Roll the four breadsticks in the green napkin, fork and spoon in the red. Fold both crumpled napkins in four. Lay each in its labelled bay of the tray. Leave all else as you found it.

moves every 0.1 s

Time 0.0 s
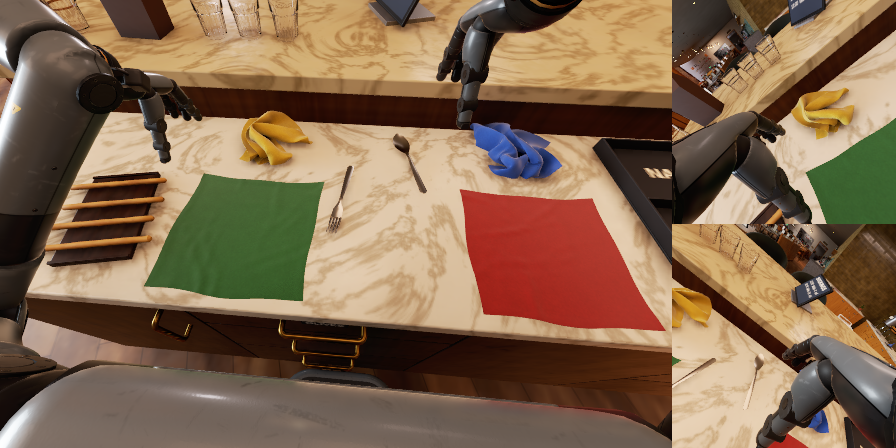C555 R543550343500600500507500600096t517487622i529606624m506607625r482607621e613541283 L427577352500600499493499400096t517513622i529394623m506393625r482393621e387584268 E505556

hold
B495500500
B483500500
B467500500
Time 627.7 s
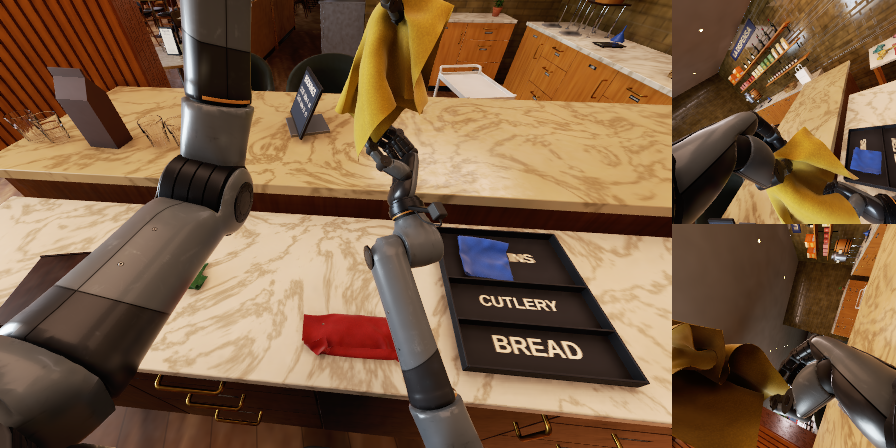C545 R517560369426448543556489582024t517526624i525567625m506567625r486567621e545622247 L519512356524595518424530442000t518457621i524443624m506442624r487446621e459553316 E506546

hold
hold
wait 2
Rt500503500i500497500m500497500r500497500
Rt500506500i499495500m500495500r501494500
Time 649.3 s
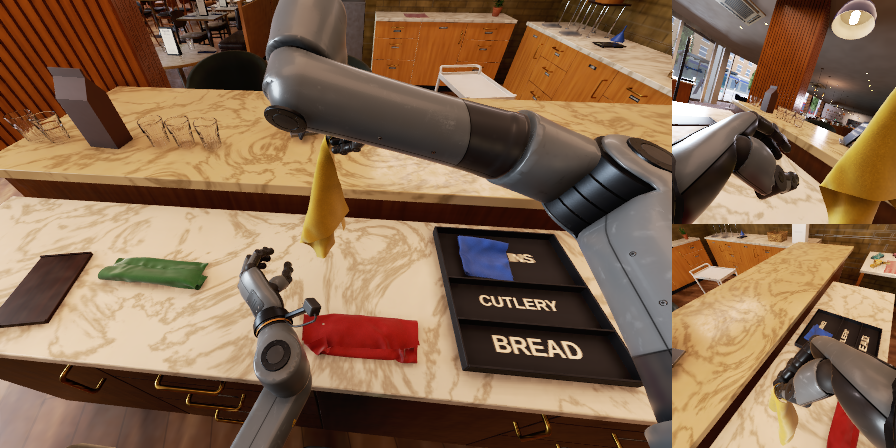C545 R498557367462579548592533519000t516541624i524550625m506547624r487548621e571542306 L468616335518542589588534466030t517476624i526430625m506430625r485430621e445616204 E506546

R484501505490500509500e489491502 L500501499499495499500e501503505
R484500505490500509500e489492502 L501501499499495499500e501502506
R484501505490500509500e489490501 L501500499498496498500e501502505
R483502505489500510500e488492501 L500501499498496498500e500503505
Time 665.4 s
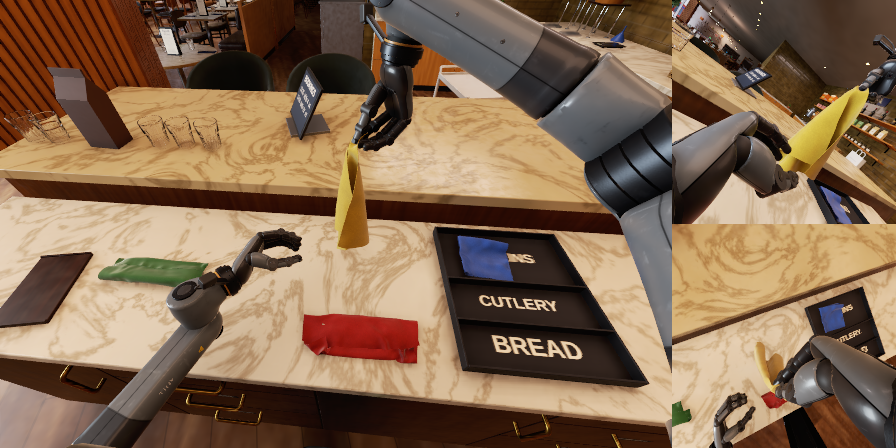C545 R510560368436570469563572530000t515542624i524550625m506548625r487548621e576533304 L476615343598515515513515402026t517475624i525432625m506432625r486432621e408613228 E506546

hold
hold
hold
hold
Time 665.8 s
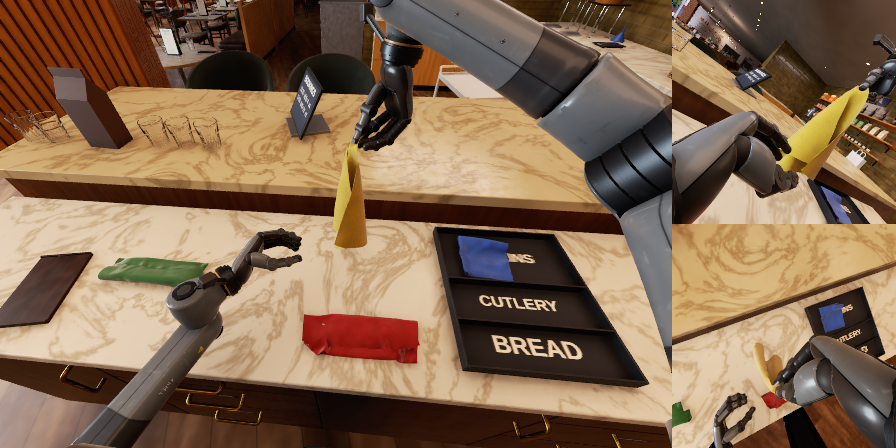C545 R510560368436570469563572530000t515542624i524550625m506548625r487548621e576533304 L476615343598515515513515402026t517475624i525432625m506432625r486432621e408613228 E506546

hold
hold
hold
hold
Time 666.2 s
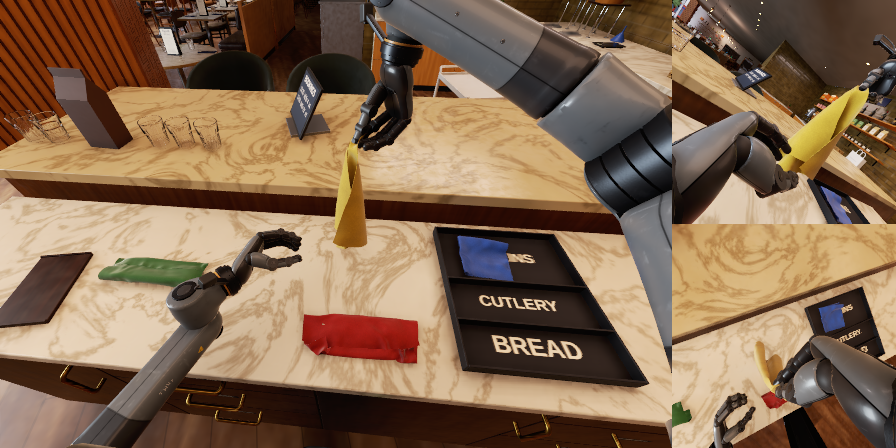C545 R510560368436570469563572530000t515542624i524550625m506548625r487548621e576533304 L476615343598515515513515402026t517475624i525432625m506432625r486432621e408613228 E506546

hold
hold
hold
hold
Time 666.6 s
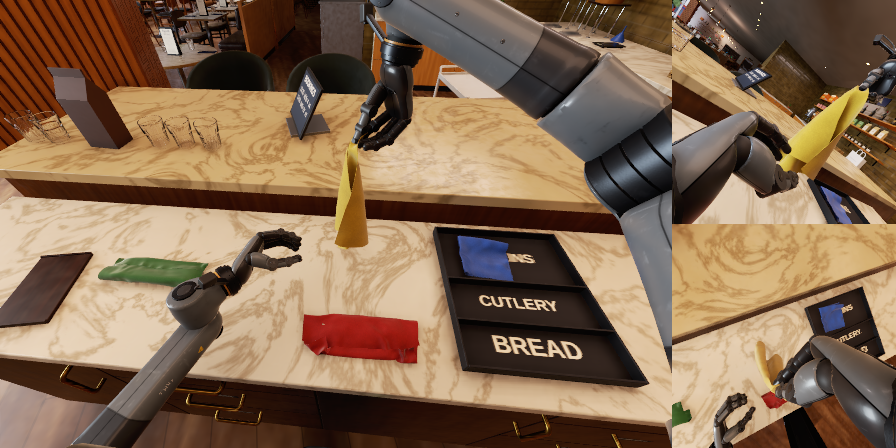C545 R510560368436570469563572530000t515542624i524550625m506548625r487548621e576533304 L476615343598515515513515402026t517475624i525432625m506432625r486432621e408613228 E506546

hold
hold
hold
hold
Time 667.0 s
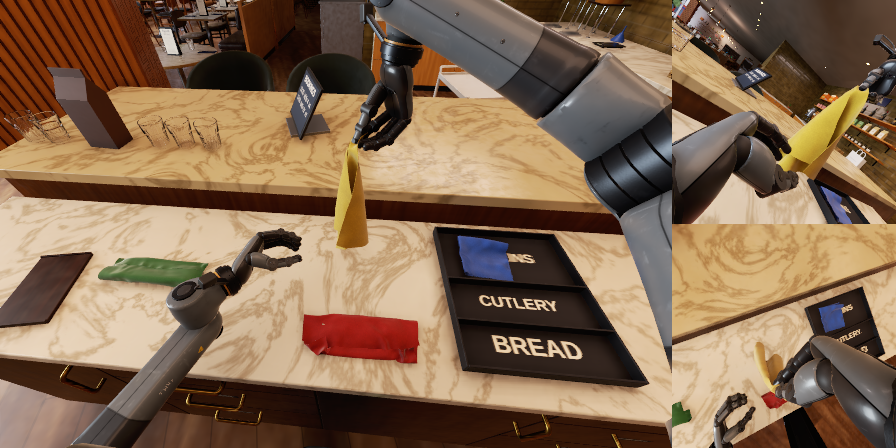C545 R510560368436570469563572530000t515542624i524550625m506548625r487548621e576533304 L476615343598515515513515402026t517475624i525432625m506432625r486432621e408613228 E506546

hold
hold
hold
hold
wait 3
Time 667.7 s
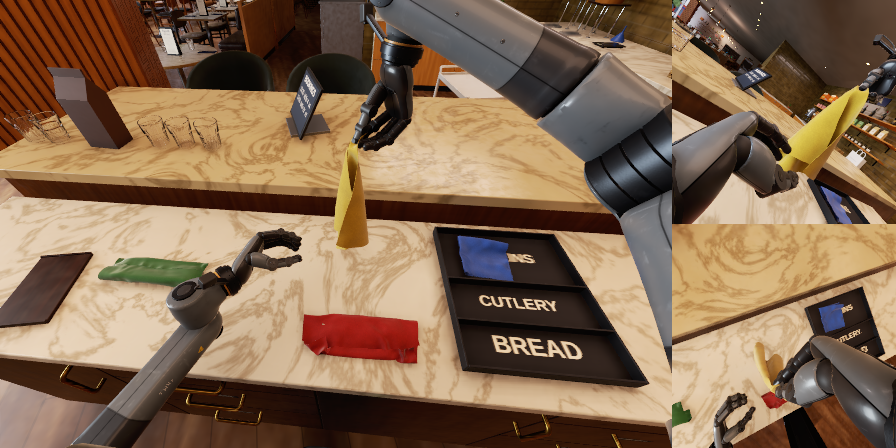C545 R510560368436570469563572530000t515542624i524550625m506548625r487548621e576533304 L476615343598515515513515402026t517475624i525432625m506432625r486432621e408613228 E506546

hold
hold
hold
hold
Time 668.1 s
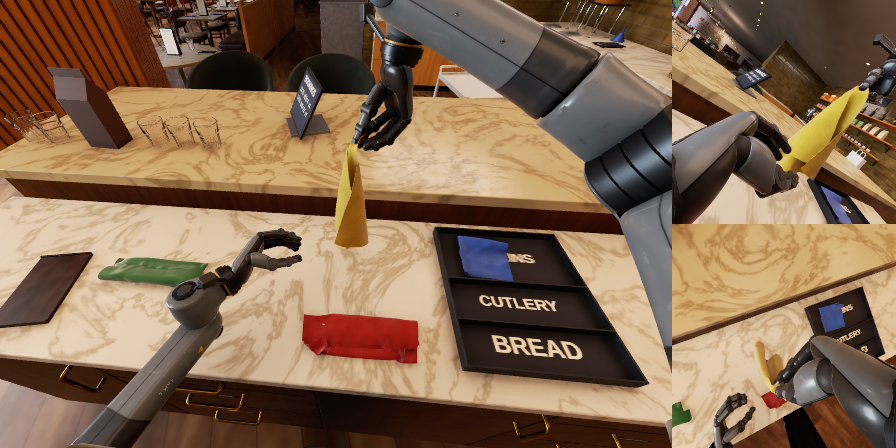C545 R510560368436570469563572530000t515542624i524550625m506548625r487548621e576533304 L476615343598515515513515402026t517475624i525432625m506432625r486432621e408613228 E506546

hold
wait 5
L501500502499502500500
L503501504498503500500
L504502507497504499500
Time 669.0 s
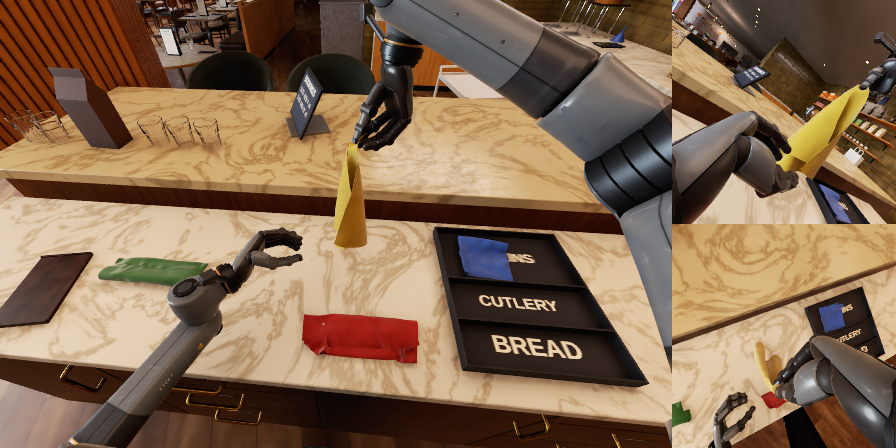C545 R510560368436570469563572530000t515542624i524550625m506548625r487548621e576533304 L477615344598515512510513401026t517475624i525432625m506432625r486432621e407613231 E506546

L505502509496505498500
L507501510496506499500e489494524
L508501511496507499500e488493526
L508502510496506499500e490493525
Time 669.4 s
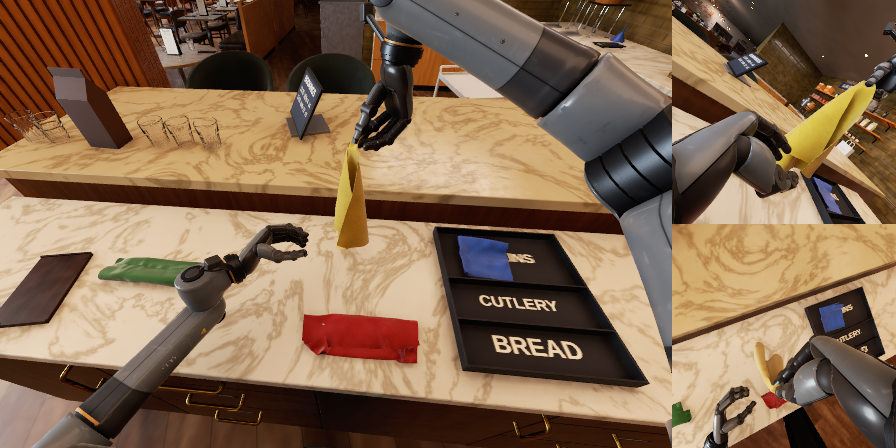C545 R510559368436570469563572530000t515542624i524550625m506548625r487548621e576533304 L480616348599513503502507400026t517475624i525432625m506432625r486432621e403611240 E506546

L507502509496506499500e493493522
L507501508497505499500e495493521
L508500508497504499500e496494519
L508501506497504499500e497495516
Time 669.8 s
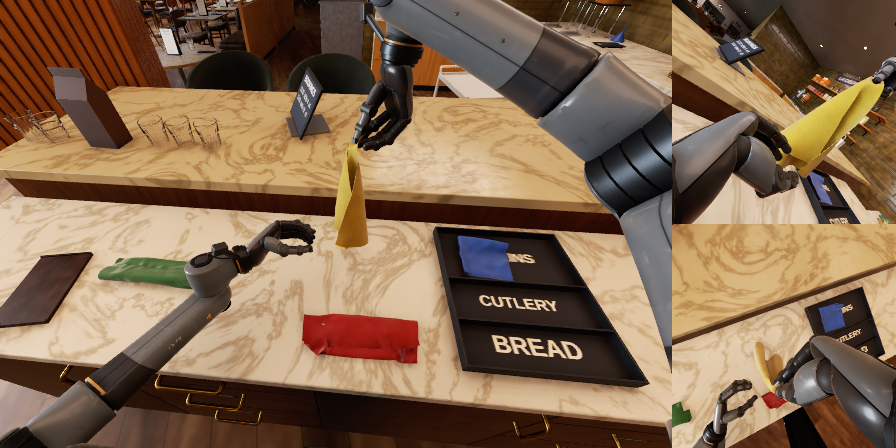C545 R510559368436570469563572530000t515542624i524550625m506548625r487548621e576533304 L483616351599511494494502400026t517475624i525432625m506432625r486432621e401608249 E506546

L508501504498503500500e498496514
L509501503499502500500e498496510
L508500502499501500500e499497508
L508500500e499498505
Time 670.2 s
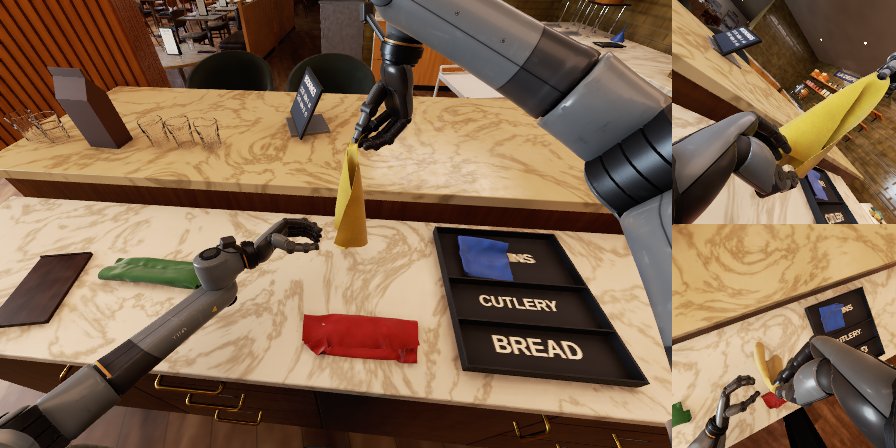C545 R510559368436570469563572530000t515542624i524550625m506548625r487548621e576533304 L487617353599510490490500400026t517475624i525432625m506432625r486432621e400606254 E506546

L508499499500500500500e499498504
L509500498e499499504
L509500499e500499504
L509500499
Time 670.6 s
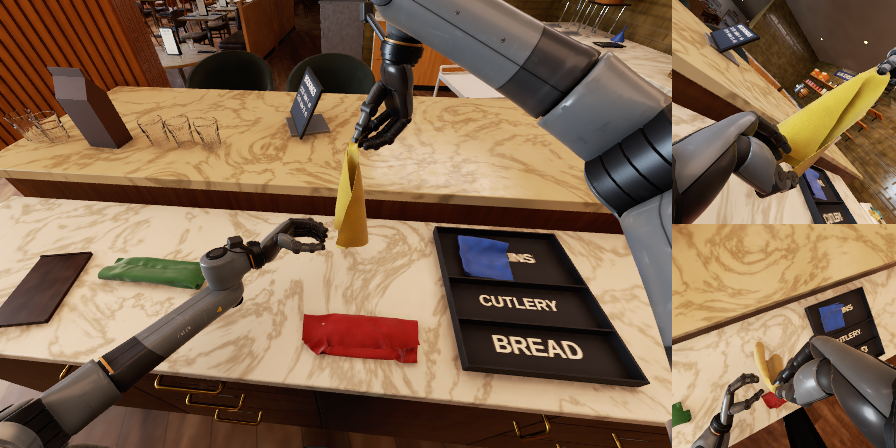C545 R510559368436570469563572530000t515542624i524550625m506548625r487548621e576533304 L490617352599510490490500401026t517475624i525432625m506432625r486432621e400606256 E506546

L509499499
L510500499
L510500499
L510500499e500499505
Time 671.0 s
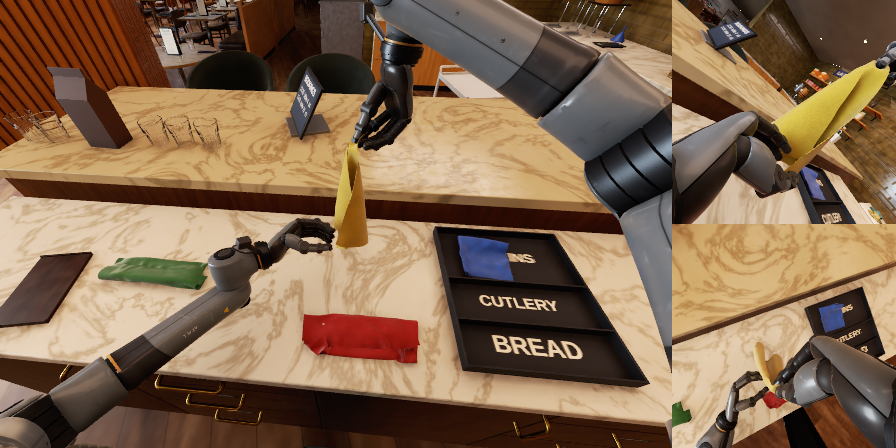C545 R510559368436570469563572530000t515542624i524550625m506548625r487548621e576533304 L495617352599510490490500401026t517475624i525432625m506432625r486432621e401606257 E506546

L509499499e499498505
L509500499e501499504
L508500499
L507500499
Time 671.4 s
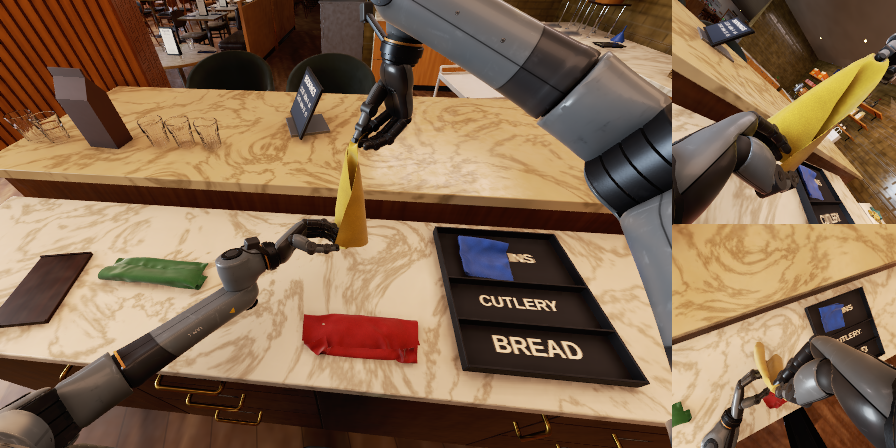C545 R510559368436570469563572530000t515542624i524550625m506548625r487548621e576533304 L498617352599510490490500401026t517475624i525432625m506432625r486432621e401606259 E506546

L505500499
hold
hold
hold
L500500500t500495500i500504500m500505500r500505500
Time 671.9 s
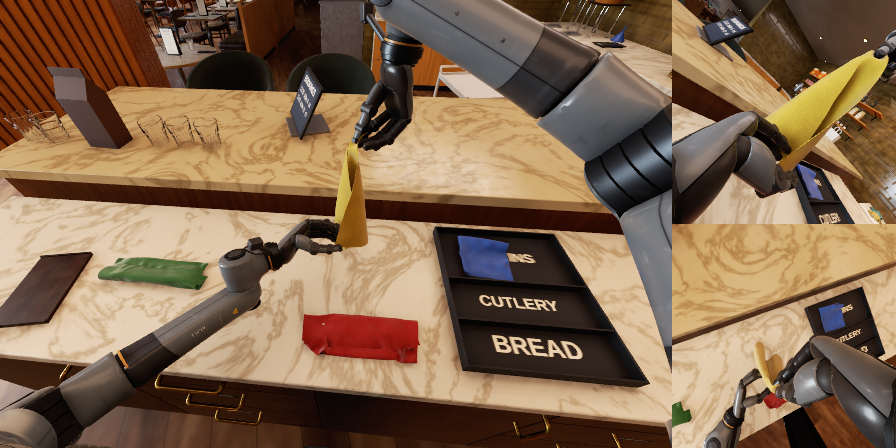C545 R510559368436570469563572530000t515542624i524550625m506548625r487548621e576533304 L500617352599510490490500401026t517475624i525432625m506432625r486432621e402606259 E506546

hold
Lt500494500i500505500m500505500r500505500
Lt500495500i500505500m500505500r500505500
Lt500495500i500505500m500505500r500505500
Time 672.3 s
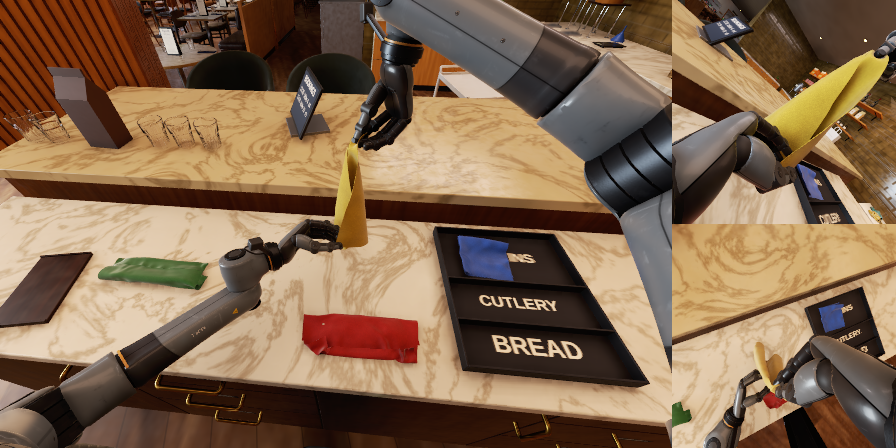C545 R510559368436570469563572530000t515542624i524550625m506548625r487548621e576533304 L500617352599510490490500401012t517468624i525438625m506439625r486439621e402606259 E506546

Lt500495500i500505500m500505500r500505500
Lt500495500i500505500m500505500r500505500
Lt500495500i500505500m500505500r500505500
Lt500494500i500505500m500505500r500506500
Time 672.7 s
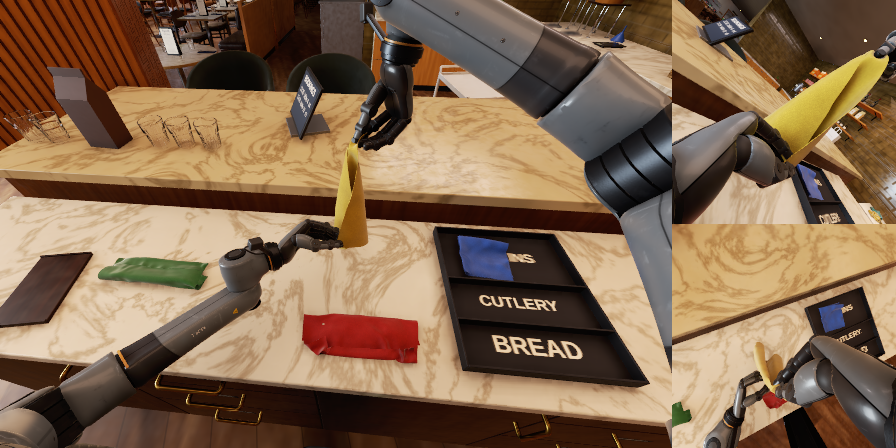C545 R510559368436570469563572530000t515542624i524550625m506548625r487548621e576533304 L500617352599510490490500401001t517462624i524444625m506445625r487445621e402606259 E506546

Li499505500m500505500
L501500500t501489496i500506498m500503498r501506500
Lt502478491i499513495m500507497r500505500
L501500500t504470485i499517492m500510495
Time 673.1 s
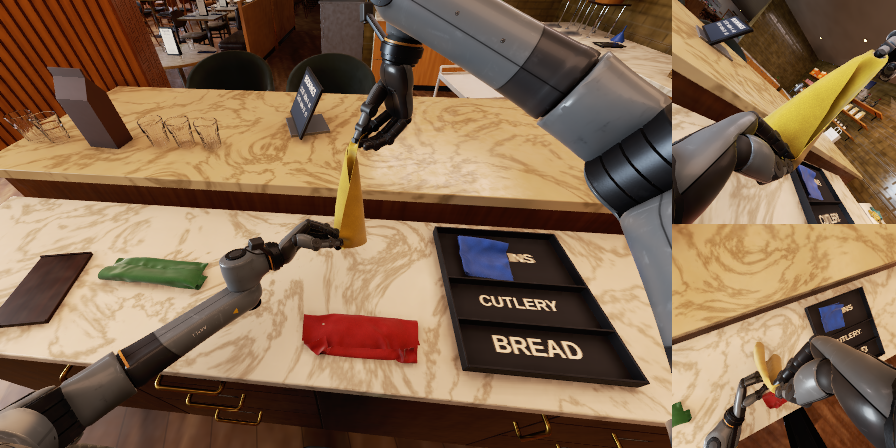C545 R510559368436570469563572530000t515542624i524550625m506548625r487548621e576533304 L500617352599510490490500401000t517457623i524447625m506448624r487451621e402606259 E506546

L501500499t504472487
L501500499
hold
L501500500
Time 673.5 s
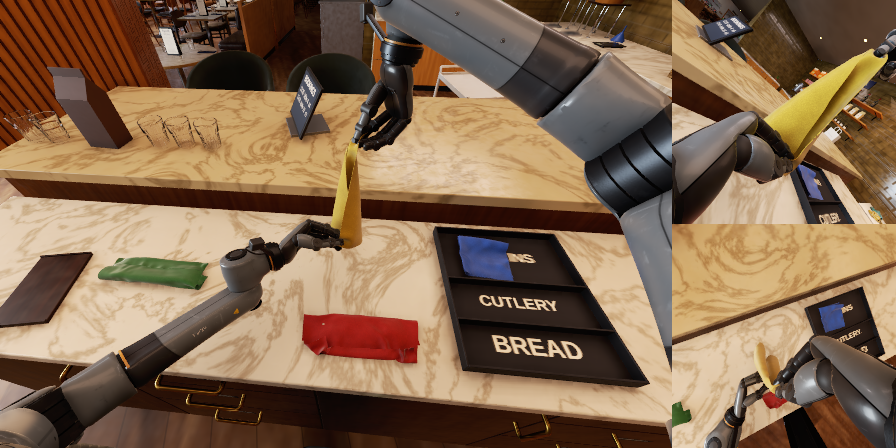C545 R510559368436570469563572530000t515542624i524550625m506548625r487548621e576533304 L500617352599510490490500401000t517456623i524447625m506449624r487452621e402606259 E506546

hold
hold
hold
hold
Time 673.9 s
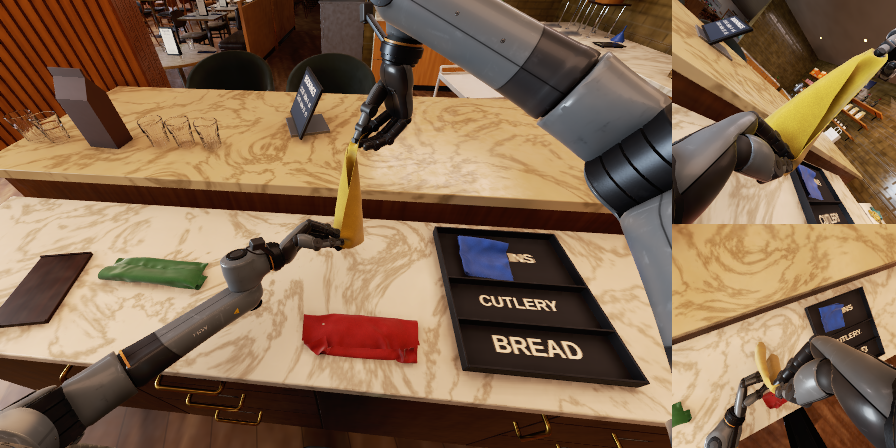C545 R510559368436570469563572530000t515542624i524550625m506548625r487548621e576533304 L501617352599510490490500401000t517456623i524447625m506449624r487452621e402607259 E506546

hold
hold
hold
hold
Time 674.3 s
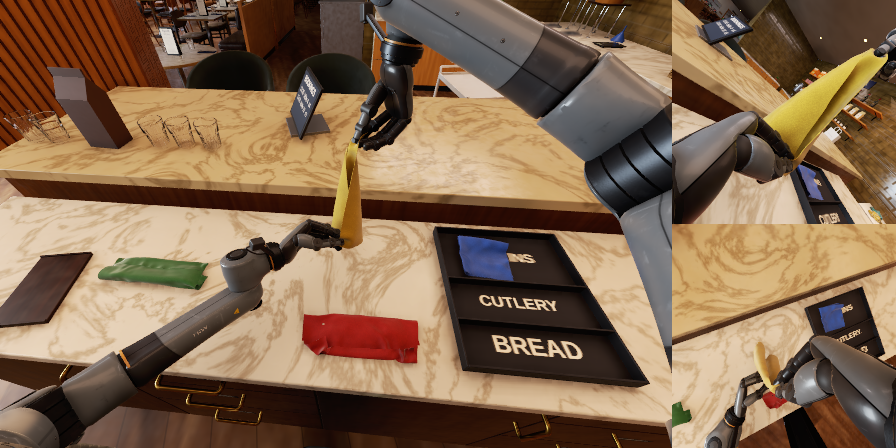C545 R510559368436570469563572530000t515542624i524550625m506548625r487548621e576533304 L501617352599510490490500401000t517456623i524447625m506449624r487452621e402607259 E506546

hold
hold
hold
hold
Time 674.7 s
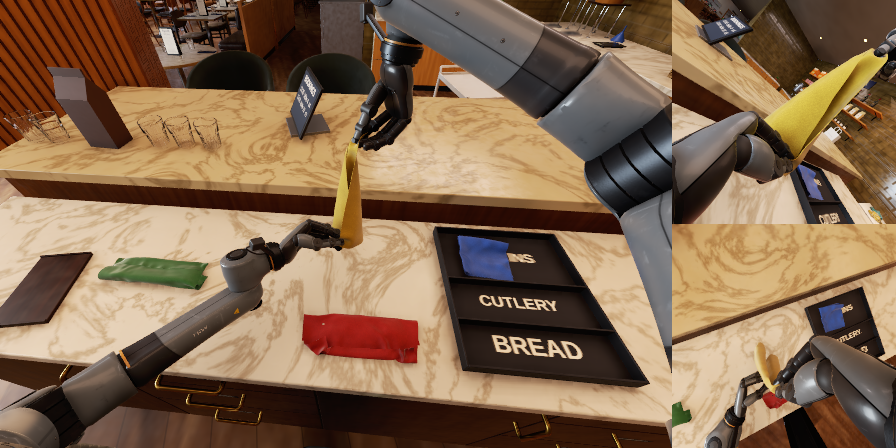C545 R510559368436570469563572530000t515542624i524550625m506548625r487548621e576533304 L501617352599510490490500401000t517456623i524447625m506449624r487452621e402607259 E506546

hold
hold
hold
hold
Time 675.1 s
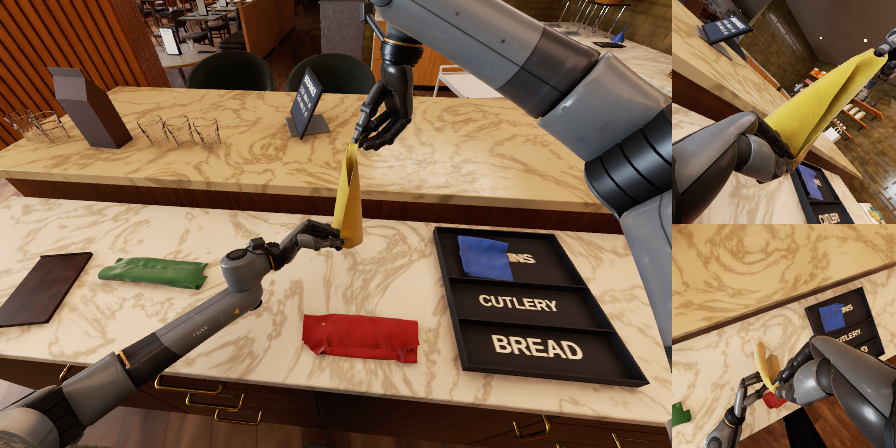C545 R510559368436570469563572530000t515542624i524550625m506548625r487548621e576533304 L501617352599510490490500401000t517456623i524447625m506449624r487452621e402607259 E506546

hold
hold
hold
hold
hold
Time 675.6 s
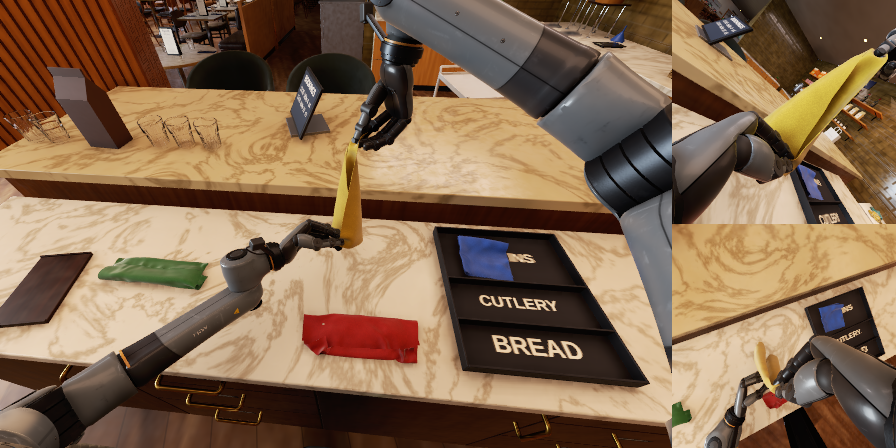C545 R510559368436570469563572530000t515542624i524550625m506548625r487548621e576533304 L501617352599510490490500401000t517456623i524447625m506449624r487452621e402607259 E506546

Le497497502
Le492492506
Le490488508
Le490487508
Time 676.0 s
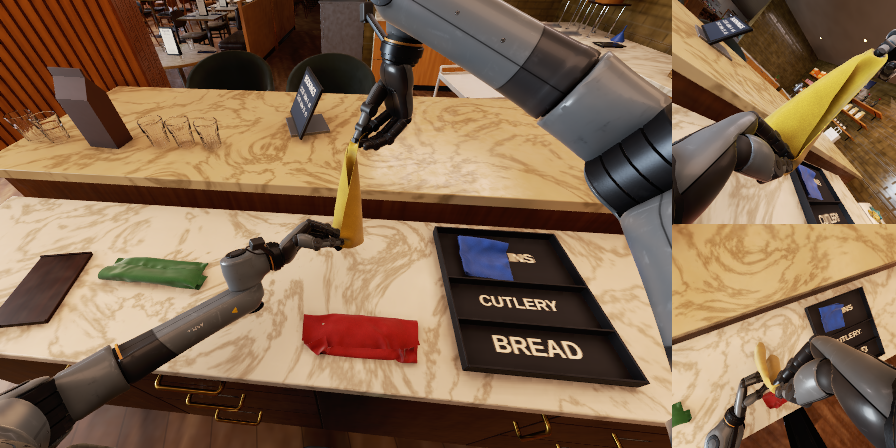C545 R510559368436570469563572530000t515542624i524550625m506548625r487548621e576533304 L500617352599510490490500401000t517456623i524447625m506449624r487452621e399603261 E506546

Le491488508
Le492489508
Le492489507
L500499500e493489507
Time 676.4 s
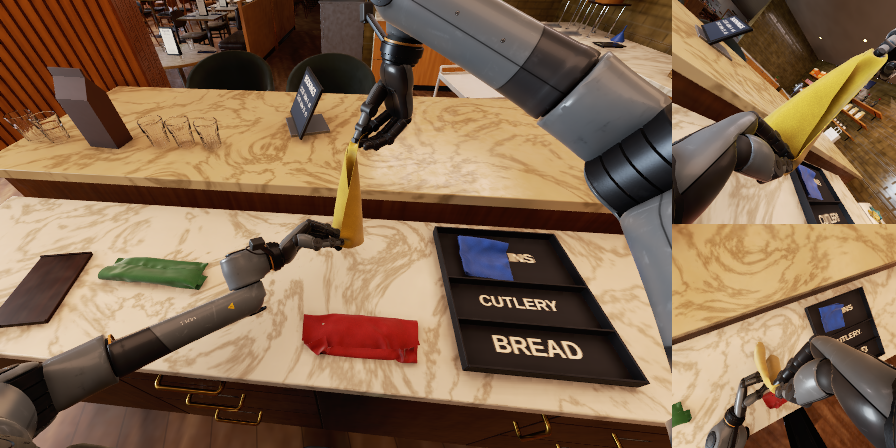C545 R510559368436570469563572530000t515542624i524550625m506548625r487548621e576533304 L500617352599510490490499401000t517456623i524447625m506449624r487452621e396598265 E506546

Le494489507
Le494489507
Le494489507
Le495488508
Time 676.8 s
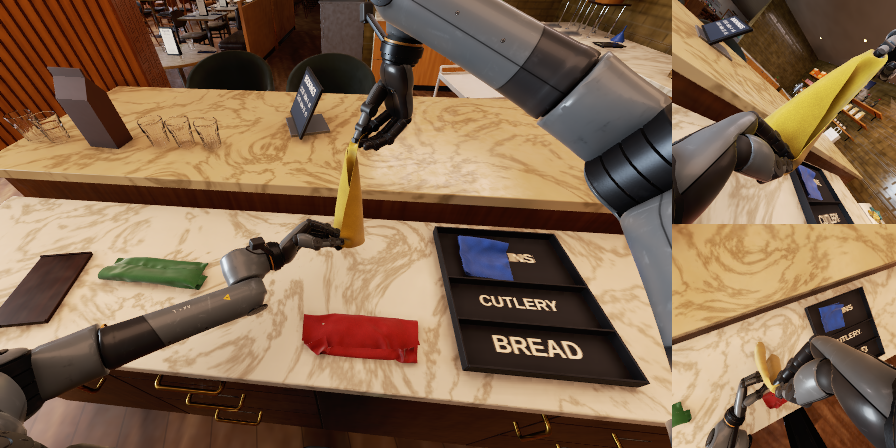C545 R510559368436570469563572530000t515542624i524550625m506548625r487548621e576533304 L501617352599510490490499401000t517456623i524447625m506449625r487452621e393594268 E506546

Le495487508
Le495487509
L500500500500500500500e495486510
Le496483512
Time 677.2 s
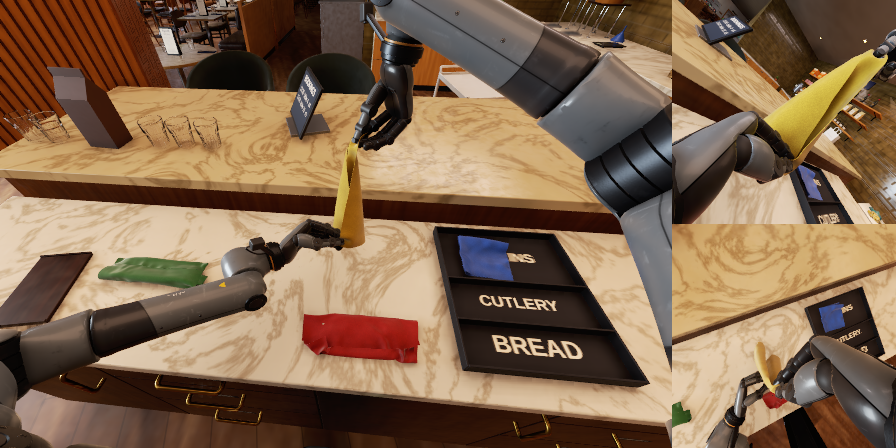C545 R510559368436570469563572530000t515542624i524550625m506548625r487548621e576533304 L501617352599510490490500401000t517456623i524447625m506449625r487452621e391588271 E506546

Le496479515
L499499500e496479514
R501500499 L495497500501500502500e495487505
R501499498500501500500 L490495501501499504500e493493495
